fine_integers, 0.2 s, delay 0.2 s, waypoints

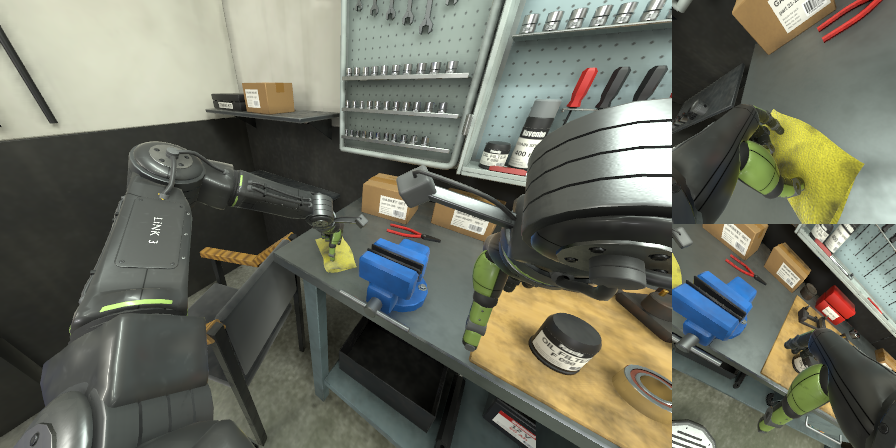R 360 23 1142, 0 0 -100, 100 0 0, 96, tips 15 -12 123, 21 106 124, 4 106 125, -13 107 122, -28 104 102. L 552 402 935, 1 1 -100, -92 -39 -1, 45, tips 15 -6 124, 15 -89 125, 6 -43 74, -10 -40 66, -22 -39 59. Camera 94 56 1381, 68 51 -52, 60 -80 0
36027,2304,114158,-22206,-22212,25,9600,1492,-1202,12307,2112,10563,12425,394,10631,12533,-1256,10666,12163,-2816,10435,10224,55167,40195,93528,-26133,17248,5,4548,1525,-559,12418,1542,-8882,12452,628,-4333,7415,-985,-3978,6640,-2159,-3893,5926

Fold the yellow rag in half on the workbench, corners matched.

36118,2277,114140,-22208,-22214,7,9600,1492,-1200,12307,2112,10562,12425,393,10631,12533,-1256,10666,12164,-2816,10434,10224,54185,40495,93131,-23247,20953,92,4516,1388,-606,12423,1564,-8845,12455,618,-4381,7386,-988,-3985,6580,-2103,-3890,5926
